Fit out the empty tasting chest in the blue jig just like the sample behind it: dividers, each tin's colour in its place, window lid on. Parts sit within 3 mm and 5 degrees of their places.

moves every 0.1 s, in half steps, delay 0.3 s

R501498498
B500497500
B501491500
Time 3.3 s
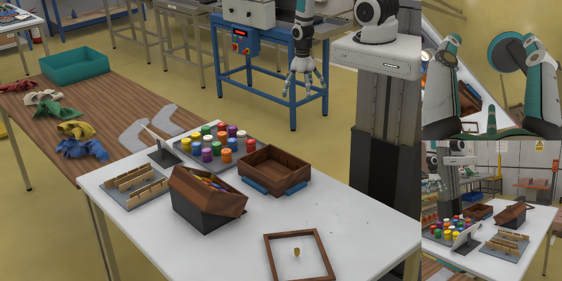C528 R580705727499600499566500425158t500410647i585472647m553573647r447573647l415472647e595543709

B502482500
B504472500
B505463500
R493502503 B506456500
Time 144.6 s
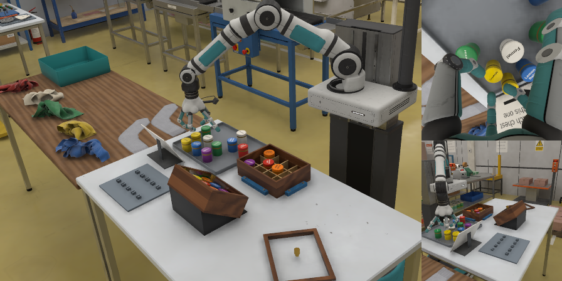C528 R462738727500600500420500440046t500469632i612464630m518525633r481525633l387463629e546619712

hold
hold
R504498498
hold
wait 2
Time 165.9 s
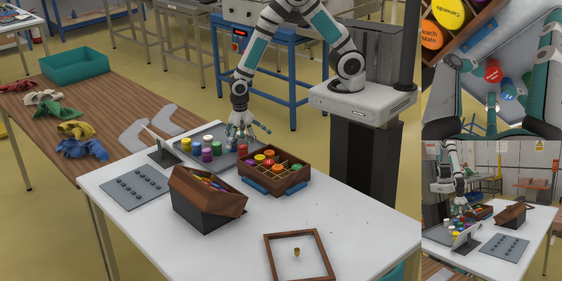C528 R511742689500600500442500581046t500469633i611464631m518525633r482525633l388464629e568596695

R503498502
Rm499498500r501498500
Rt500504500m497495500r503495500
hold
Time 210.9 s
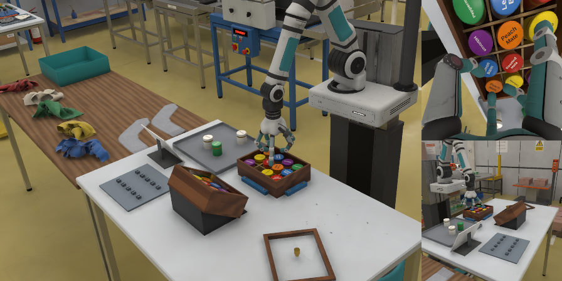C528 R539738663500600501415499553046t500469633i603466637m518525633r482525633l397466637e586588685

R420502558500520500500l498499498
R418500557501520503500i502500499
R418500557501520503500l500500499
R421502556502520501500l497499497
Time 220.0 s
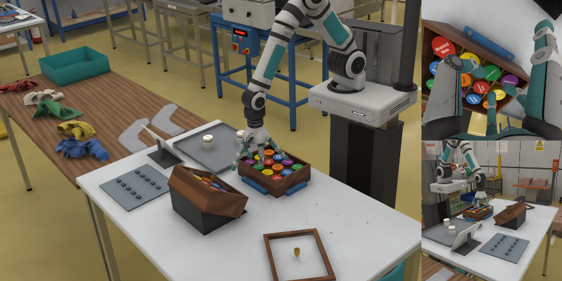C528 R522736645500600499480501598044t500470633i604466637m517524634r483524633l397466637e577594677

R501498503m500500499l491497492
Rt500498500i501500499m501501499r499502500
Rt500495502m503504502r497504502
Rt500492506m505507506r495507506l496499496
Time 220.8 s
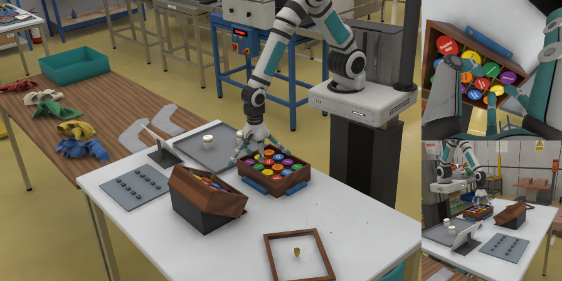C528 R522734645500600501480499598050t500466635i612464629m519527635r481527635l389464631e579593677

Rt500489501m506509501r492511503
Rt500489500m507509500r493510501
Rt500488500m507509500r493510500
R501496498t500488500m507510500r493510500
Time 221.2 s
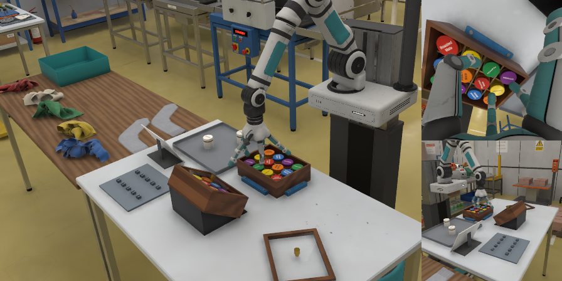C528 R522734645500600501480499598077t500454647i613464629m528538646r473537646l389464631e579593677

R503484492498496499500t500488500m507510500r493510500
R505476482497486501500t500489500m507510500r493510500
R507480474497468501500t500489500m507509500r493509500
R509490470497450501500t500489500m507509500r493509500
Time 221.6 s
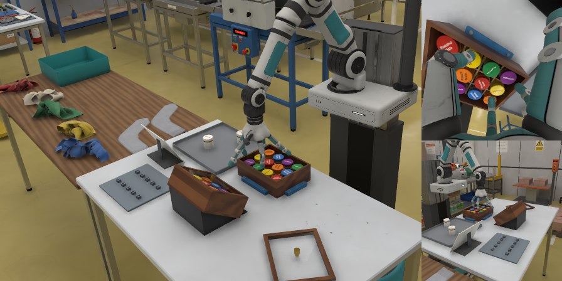C528 R522734644500600501480499598106t500439647i613464629m536549647r464549647l389464631e579593677

R507496471496442500500t500488500m507509500r493509500
R506498473494442501500t500490500m507509500r493509500
R506498475494442501500t500490500m506509500r494509500
R507498478496442502500
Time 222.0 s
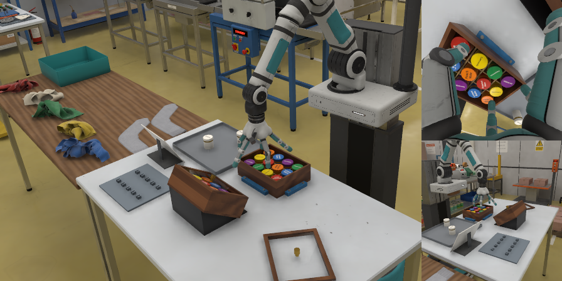C528 R524730639500600499459501591134t500425647i613464629m544560647r456560647l389464631e581592677

R507500478496444502500t500496500m502503500r498503500
R506500480494444501500
R506500480493442503500
R506498480495442504500
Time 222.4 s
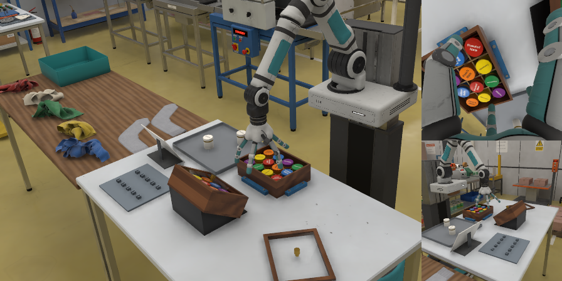C528 R525730633500600496424503565158t500411647i613464629m552572647r448572647l388464630e581592675

R506498480495442504500
R505498482495442504500
R503498481494442506500
R504498479496444507500
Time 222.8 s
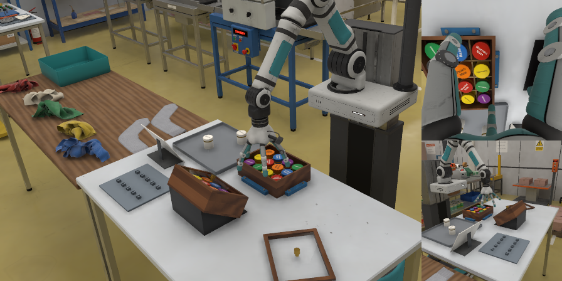C528 R526730628500600493404502527158t500410647i613464629m553573647r447573647l388464630e581593673

R506498480496444507500
R507498481496442507500
R505498482496442507500
R505498482496442507500
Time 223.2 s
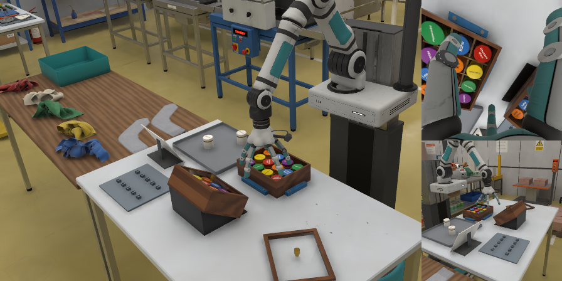C528 R527730623500599490401499484158t500410647i613464629m553573647r447573647l388464630e581593672

R506498480495444508500
R506498480495444508500
R506498480495442508500
R505500477495442508500
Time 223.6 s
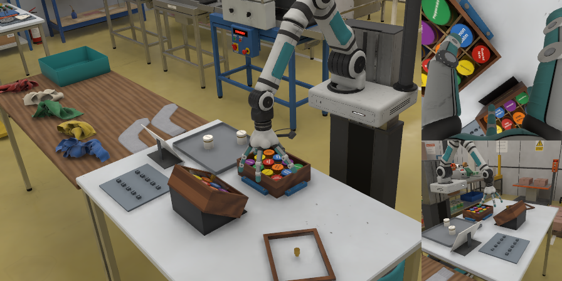C528 R528730618501599487417493444158t500410647i613464629m553573647r447573647l388464630e582594671

R505500477495444508500
R506498475496444510500
R507498474495444511500
R508500472495446511500
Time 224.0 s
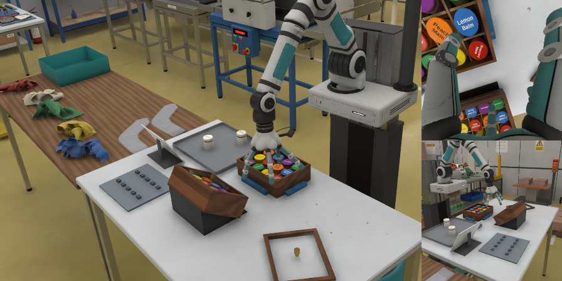C528 R529730613501599483449486415158t500410647i613464629m553573647r447573647l388464630e582594669

R506506475495456508500
R506510480497468505500
R504508490498484503500
R501502498
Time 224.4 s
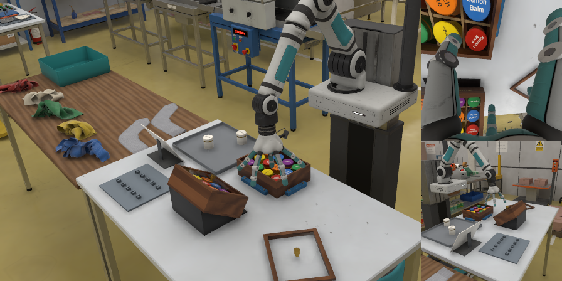C528 R531731607500598481489481403158t500410647i613464629m553573647r447573647l388464630e582595667

hold
hold
hold
Ri496501504l503501502
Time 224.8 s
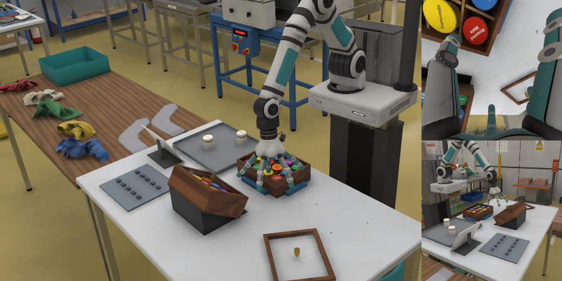C528 R532732604501598479504479402158t500410647i613464629m553573647r447573647l388464630e581596665

Ri487504511l512504509
Ri478507515l520506513
Ri477508514l520506511
hold
hold
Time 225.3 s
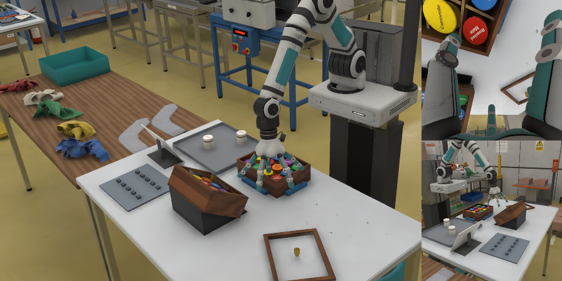C528 R532732604501598479503479402158t500410647i609465633m553573647r447573647l394466635e581596665

hold
hold
R502498485t500502500i497501500m499498500r501498500l502501500
R505498466503500499500t500506500i494502500m497496500r504496500l505502500
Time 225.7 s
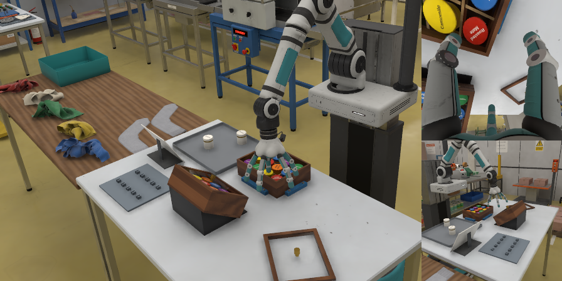C528 R532732604501598479503479402158t500410647i587472646m553573647r447573647l415472647e581596665

R508500446504500500500t500509500i492502500m495493500r505493500l508503500
R508500436504500500500t500510500i491503500m494492500r506492500l510503500
R510498433504500500500t500509500i490503500m494492500r506492500l510503500
R510498433504500500500t500507500i490503500m494492500r506492500l510503500
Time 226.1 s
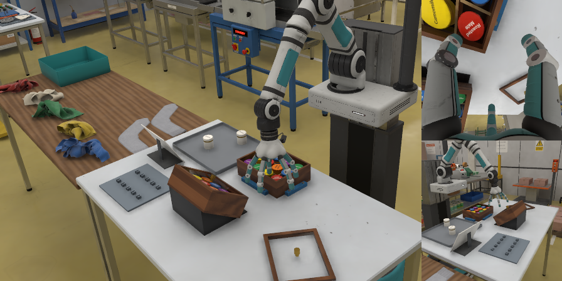C528 R532732600501598480503480402158t500413647i583473647m552571647r449570647l417473647e581597663

R510498433504498500500t500506499i489503499m494492499r506492499l510503499
R510498433504500500500t500505500i489503500m494492500r506492500l511504500
R510498433504500500500t500506500i489503500m494492500r506492500l511504500
R510498433504500500500t500507500i489504500m493491500r506492500l511504500
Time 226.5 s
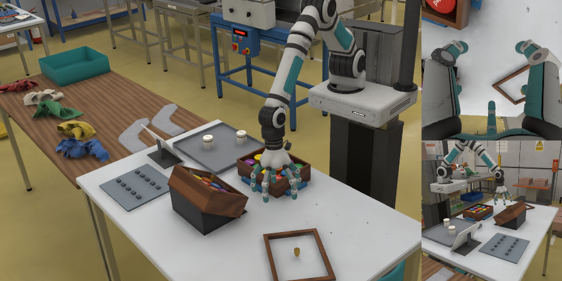C528 R534733585501599484503484401134t500425647i571477647m544561647r456561647l429477647e581602655

R509498434506500499500t500508500i489504500m493491500r506491500l511503500
R509498434507500500500t500508500i489504500m493491500r506491500l511503500
R510498433506500502500t500508500i489504500m493491500r507491500l511503500
R510500433504500500500t500509500i489504500m493491500r507491500l511504500
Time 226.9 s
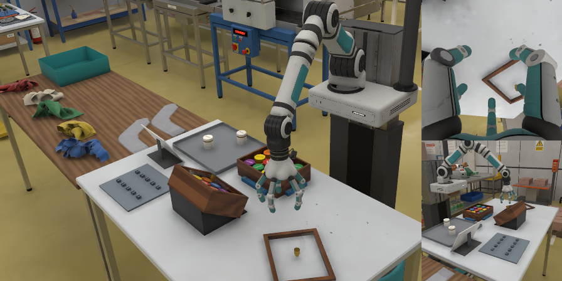C528 R536733570500599488503488401113t500432647i558481647m537551647r463551647l442481647e582609646

R510500433504500500500t500509500i489504500m493490500r507490500l511504500
R509502434504500500500t500509500i489504500m493490500r507490500l511504500
R510508435504500500500t500510500i488503500m493490500r507490500l512504500
R508518439504500500500t500511500i488503500m493490500r507490500l512504500
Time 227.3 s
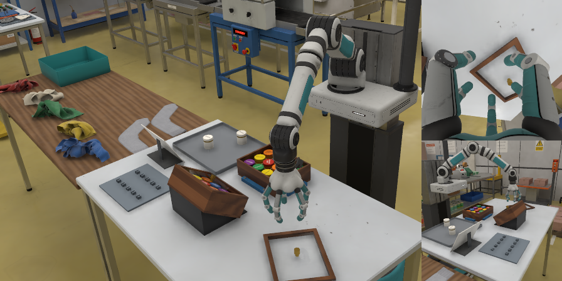C528 R539733556500600494503494400089t500442647i545486647m529540647r471540647l455485647e582619637

R508530443504500500500t500511500i488503500m493490500r507490500l512504500
R507538452t500511500i490503500m493490500r507490500l507502500
R505538466502500501500t500511500i495502500m496495500r504495500l505502500
R504528479t500511499i496502499m497496499r504495499l504501499
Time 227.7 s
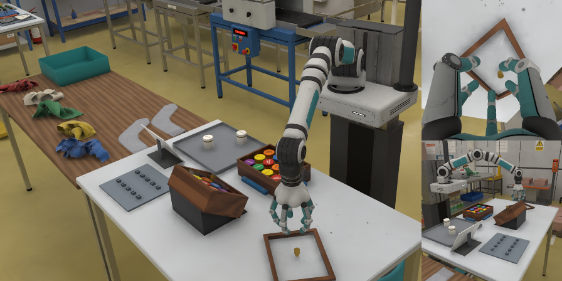C528 R541735541500600498503498400062t500455647i532489647m521529647r479529647l468490647e582633627

R503514492t500511499
Rt500506500i499501500l502501500
Rt500504500
Rt500502499i495501498m497495498r503496498l505502498
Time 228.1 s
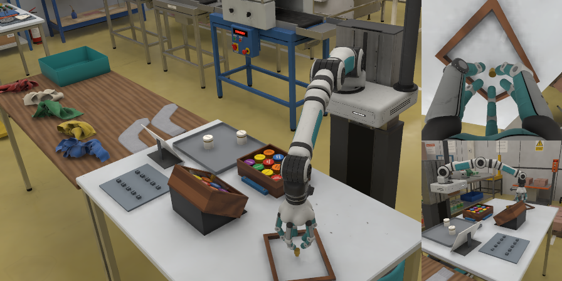C528 R542743533500600501503501400039t500469647i523492647m515520647r485521647l476492647e582650622

Rt500508496i487504494m492489494r508490494l513504494
R501498503t500501499i498500499m499499499r501499499l502500499
R499508502t500504499i495502498m497497498r503496498l505501498
R499528502t500497502i507498503m504506503r495506503l493498503
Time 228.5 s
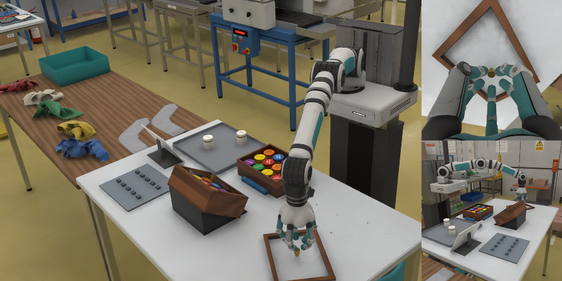C528 R542744532500600500503500400030t500476646i522493646m513518646r487518646l478493646e582650621

R499538502t500498502i506498503m504505503r496505503l494498503
R501536503
R501522503
hold
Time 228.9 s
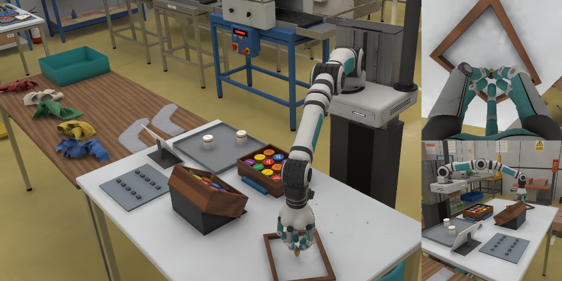C528 R542746532500600500503500400020t500480645i516495644m510514644r490514644l484495644e582653621

hold
Rt500502500i498501500m499499500r501499500l502501500
R501498503t500505500i495502500m497496500r503496500l505502500
Rt500505500m495493500
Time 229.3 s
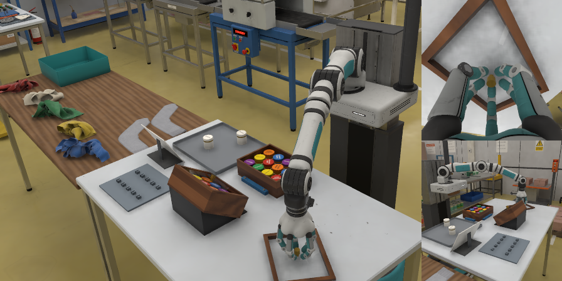C528 R542752532500600500503500400030t500477647i521493647m514519646r487518647l479493647e582657620

Rt500505500i495502500m497496500r503496500l505502500
Rt500505500i495501500m497496500r503495500l505502500
Ri497501500r502497500l503501500
Rt500504497i493502496m496494496r504495496l507502496
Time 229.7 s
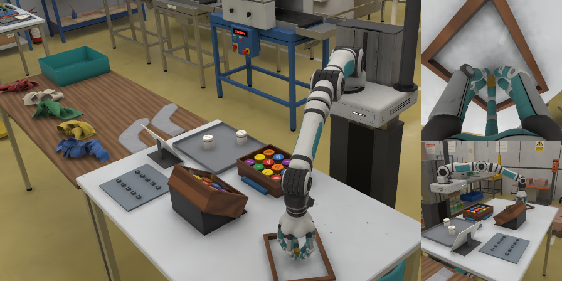C528 R542752532500600500503500400023t500481647i518494647m511516647r489516647l482494647e582657620

Rt500507495i489503493m493491493r506491493l511503493
R500496504t500508495i488504493m493490493r507490493l513503492
R500484504t500507496i490503494r506492494l512503493
R500468504
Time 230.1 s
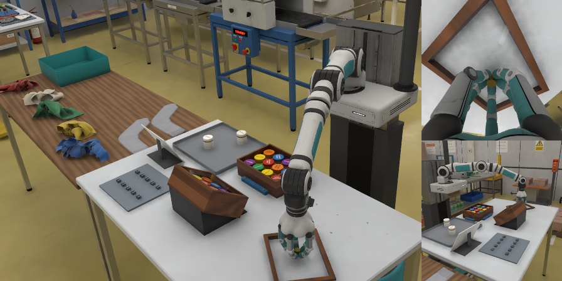C528 R542752532500600500503500400015t500484647i515496647m509512647r491513647l485496647e582657620

R501450503
R501434503500498500500t500508496i489503493m493491494r506491494l512503493
R502418508500496500500t500509495i487504492m492490493r507490493l514504492
R501412517501494498500t500510494i486505491m491488491r508488492l516504490
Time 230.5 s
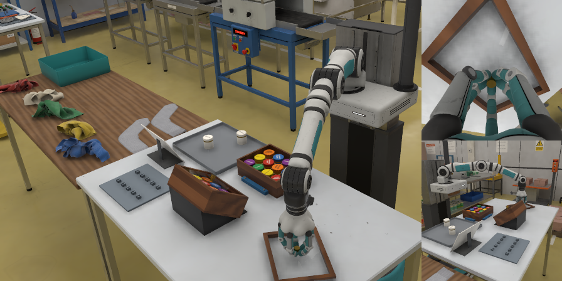C528 R541750532500600500503500400013t500485646i514496646m508511645r492512645l486496646e582655621

R499424542501492498500i485505490r509488491
R497448567500490500500
R497468586500488500500t500510494i485504491
R499486594500488500500
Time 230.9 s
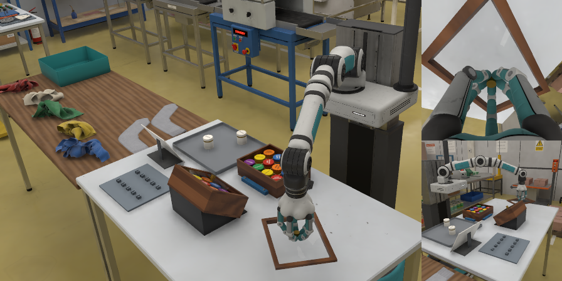C528 R542734533500600500506500400013t500485645i513496646m508511645r492512645l486496646e583644623

R499496599500488500500
R499498599501486498500
R497496598501484498500
R496498599502484501500
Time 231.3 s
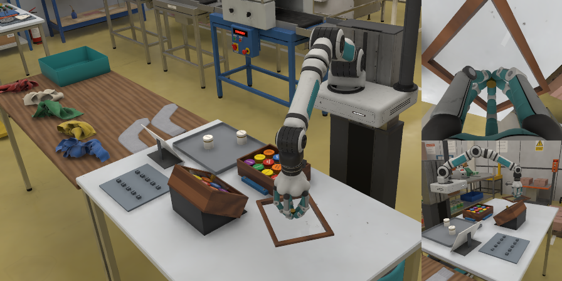C528 R541727549500600500514500401012t500485645i513496645m508511645r492512645l486496646e583623633

R497498600502486501500
R499498599501486498500
R499498599501486498500r508488492l517504490
R499498599502484501500
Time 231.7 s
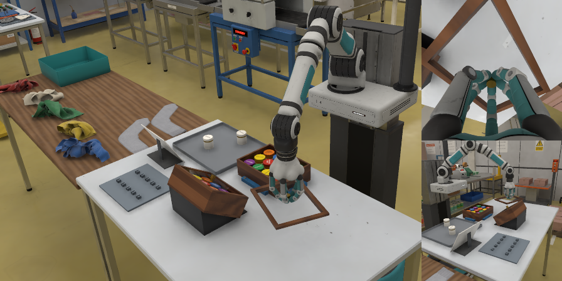C528 R540728570500600500525500403012t500485645i513496645m508511645r492512645l486496646e584609644

R499498599502484501500
R496498599501486498500
R496500599501486498500
R499500599500486500500
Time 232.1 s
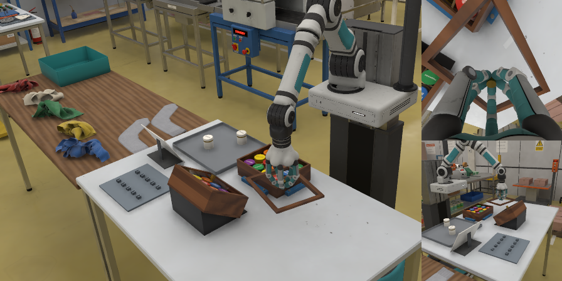C528 R539728591500600500536500407012t500485645i513496645m508511645r492511645l486496646e585600655

R499498599502486501500
R499498599502488501500
R497498598500488500500
R498500596501490498500
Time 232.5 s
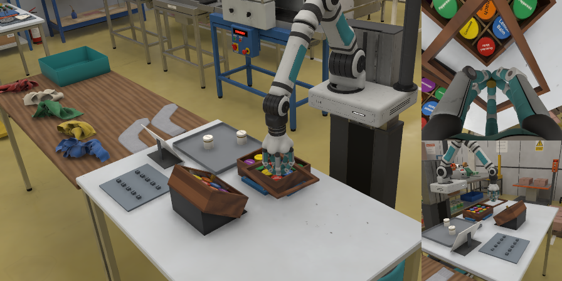C528 R538728612500600500546500411012t500485645i513496645m508511645r492511645l486496646e587593666

R498500589503492499500
R498498577502492501500
R498498558
R499498542r507488492l517503489
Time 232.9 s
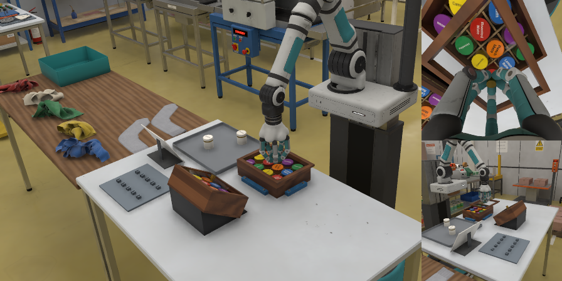C528 R538729633501600500553500415012t500485645i513496645m508511645r492511645l486496646e588589676

R501498524
hold
hold
hold
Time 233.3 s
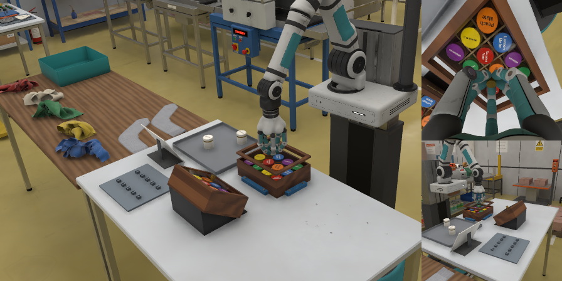C528 R537729645500600500556500417012t500485645i513496645m508511645r491511645l486496646e590587681

hold
R500508500493498503500
R501516498490498505500
R502518501492498505500
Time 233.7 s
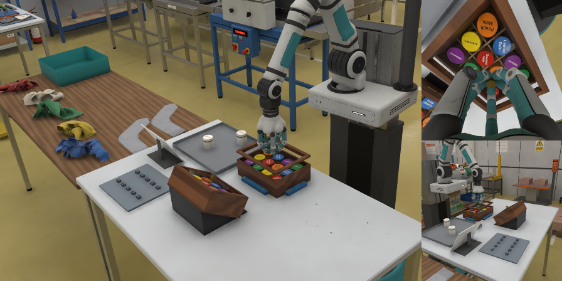C528 R537729646500600501556500417012t500485645i513496645m508511645r491511645l486495646e590587682

R501516503
R501512503
R501508503
R502502508
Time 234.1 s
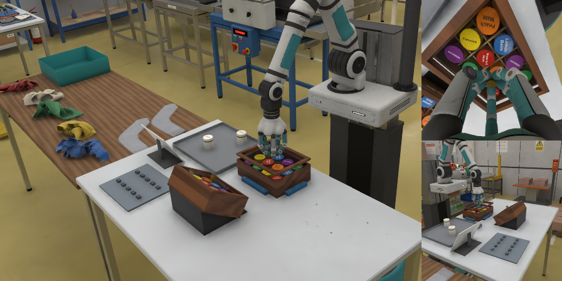C528 R537732646498600496557498418012t500485645i513496645m508511645r491511645l486495646e589587681

R503500514
R502502511503500499500
R501506503506500499500
R500510500507500497500
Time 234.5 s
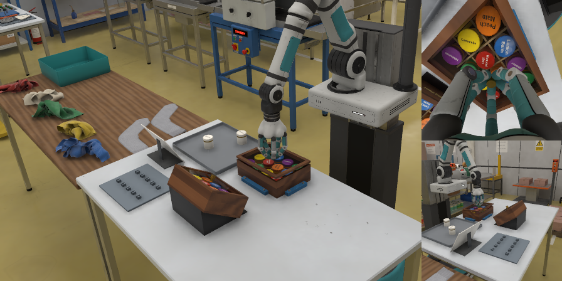C528 R537734646497600496557498418012t500485645i513496645m508511645r491511645l486495646e587588681

R498508499507500497500
R500504500
R501500498
hold
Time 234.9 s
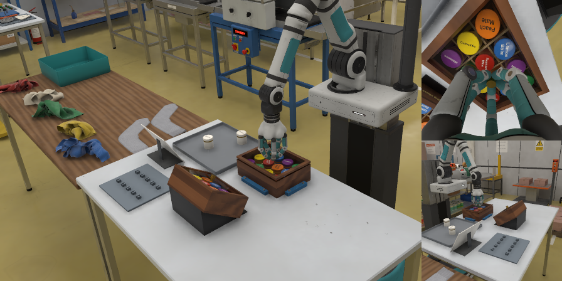C528 R537736647498600499557500418012t500485645i513496645m508511645r491511645l486495646e586589679

hold
Ri485503491m492488492l518504489
hold
R501500503t500508495i489502493m494491494r506492494l513503492
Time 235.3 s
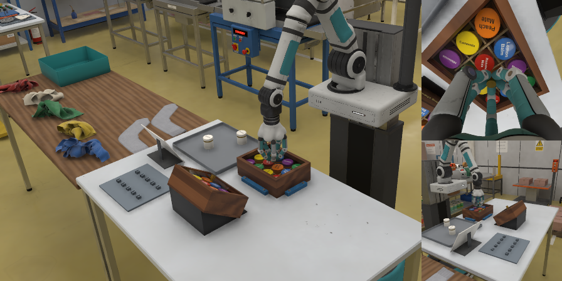C528 R537737646499600501557501418013t500485645i513496645m508511645r491511645l486495646e585590678

Rt500503498i496501498m498497498r502497498l505501497
Rt500499500i501500500m500501500r499500500l499500500
Rr500501500
Rt500499500m500501500r500501500
Ri501500500m501501500r499501500l499500500
Rt500497500i503499500m502502500r498502500l497499500
Rt500497500i503499500m502503500r498503500
Ri503499500m502502500r498502500l497499500
Ri503499500m502503500r499502500l498499500
R501496503t500498501i503499501m502502501r499502501
R501484503m502502501r499502501l498499501
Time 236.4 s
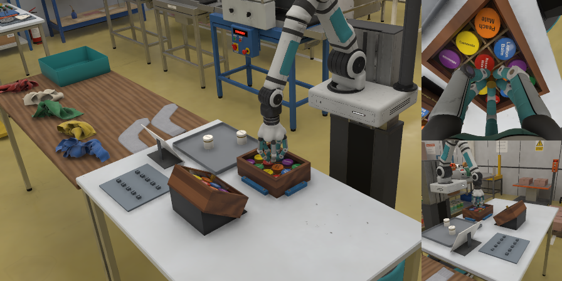C528 R537737646499600501557501418020t500481645i517495646m510514645r489514645l482495646e585590678

R501468503t500497501i503499501m502503501r498503501l497499501
R502446501t500494500i506498500m504505500r496505500l494498500
R502430501t500491500i509497500m505507500r495508500l491497500
R499418502t500490500i509497500m506508500r494508500l491497500
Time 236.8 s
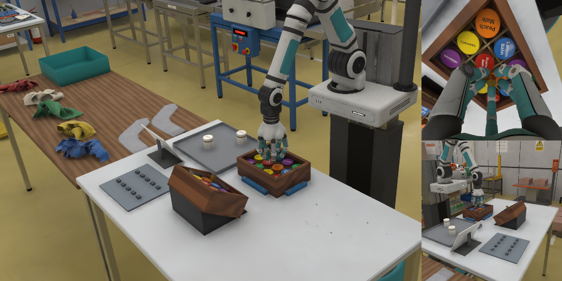C528 R537735647499600501557501418026t500479646i520494646m512517646r488517646l480494646e586589679

R499412502
R499416502499500497500
R501428503i502499500
R501446503
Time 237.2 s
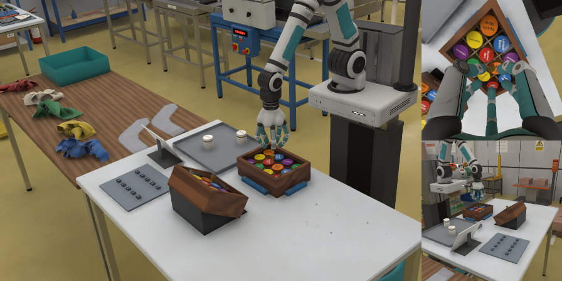C528 R537719646499600500557501418045t500469646i529491646m518524646r482524646l471491646e595584685

R501464503
R499482502
R499494502
hold
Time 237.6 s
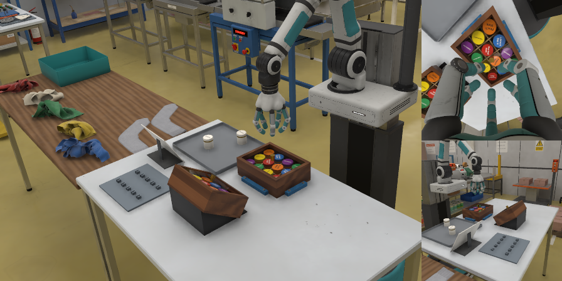C528 R537705647500600500557500418050t500467646i531490646m519527646r480526646l469490647e604582691

hold
hold
hold
hold
